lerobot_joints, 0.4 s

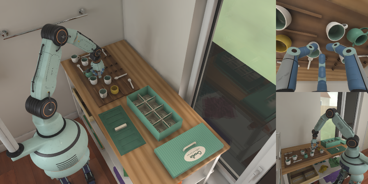R joints 60 32 106 21 34 -62, 259 -436 114, 13 -5 -99, 96 -24 14, 24, tips 0 -20 147, 17 10 146, -17 10 146. Torso joints 281. Base. Camera -956 -32 1274, 58 -35 -73, -52 -85 0
{"j1.pos": 60.0, "j2.pos": 31.6, "j3.pos": 106.2, "j4.pos": 20.7, "j5.pos": 33.7, "j6.pos": -62.0, "grip.pos": 17, "thumb_x.pos": 0.0, "thumb_y.pos": -20.3, "thumb_z.pos": 146.9, "index_x.pos": 17.3, "index_y.pos": 10.1, "index_z.pos": 146.5, "middle_x.pos": -16.8, "middle_y.pos": 10.0, "middle_z.pos": 146.2, "t1.pos": 281.1, "forward.pos": 0.0, "left.pos": 0.0, "turn_left.pos": 0.0}

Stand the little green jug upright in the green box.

{"j1.pos": 49.5, "j2.pos": 33.7, "j3.pos": 100.9, "j4.pos": 20.7, "j5.pos": 32.8, "j6.pos": -47.6, "grip.pos": 17, "thumb_x.pos": 0.0, "thumb_y.pos": -20.5, "thumb_z.pos": 147.1, "index_x.pos": 16.7, "index_y.pos": 9.7, "index_z.pos": 146.9, "middle_x.pos": -16.6, "middle_y.pos": 9.9, "middle_z.pos": 146.5, "t1.pos": 281.1, "forward.pos": 0.0, "left.pos": 0.0, "turn_left.pos": 0.0}
